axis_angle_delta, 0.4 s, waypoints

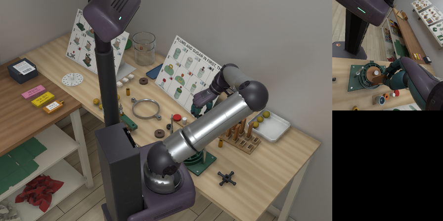R 370 271 234, 4 1 -100, -98 20 -4, 6, tips 15 37 125, 21 58 125, 4 57 125, -10 40 66, -22 39 59. Base. Camera -295 -740 1391, 32 66 -68, 90 -43 1

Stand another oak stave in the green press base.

position: 0.0 0.0 -5.7; rotation: 0.37 -0.15 0.92 1.1; gripper: 0.0; thumb: 0.0 0.8 -0.2; index: -0.1 -0.5 -0.2; middle: 0.0 -0.3 -0.1; ring: 0.0 0.0 0.0; little: 0.0 0.0 0.0
base: 0.0 0.0 0.0
